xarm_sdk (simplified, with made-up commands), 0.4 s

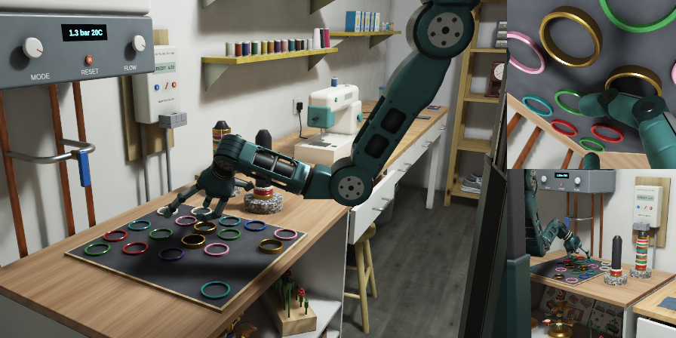R 594 -52 62, 45 -5 -89, -9 99 -10, 95, tips 0 -81 152, -2 -1 144, -73 42 153. Base. Camera 224 960 523, 21 -93 -30, -98 -22 0
arm.set_servo_cartesian([593.6, -51.7, 62.5, -173.6, 26.0, -172.0])
arm.set_gripper_position(546)
arm.move_thumb(0.0, -80.6, 152.3)
arm.move_index(-2.3, -1.3, 143.7)
arm.move_middle(-72.7, 42.0, 152.6)
base.move(0.0, 0.0, 0.0)

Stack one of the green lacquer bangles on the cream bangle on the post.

arm.set_servo_cartesian([652.4, -7.8, 42.9, -173.9, 26.2, -170.6])
arm.set_gripper_position(548)
arm.move_index(-2.4, -1.4, 143.7)
base.move(-0.1, 0.0, 0.0)
